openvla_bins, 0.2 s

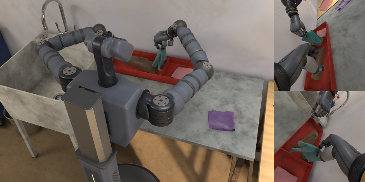R 140 -252 1673, 9 52 85, -93 -26 26, 0, tips 15 38 123, 16 54 124, 7 45 63, -10 43 56, -22 42 51. L -74 -202 1671, 15 66 73, -99 9 12, 24, tips 15 -20 124, 15 -74 125, 6 -43 74, -10 -40 66, -21 -39 59. Base. Camera 1141, -6 -73 -68

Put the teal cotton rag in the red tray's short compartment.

136 135 131 128 127 129 0 128 128 128 128 128 128 128 128 128 128 128 128 128 128 128 128 128 128 128 128 128 64 128 128 128 128 128 128 128 128 128 128 128 128 128 128 128 128 128 128
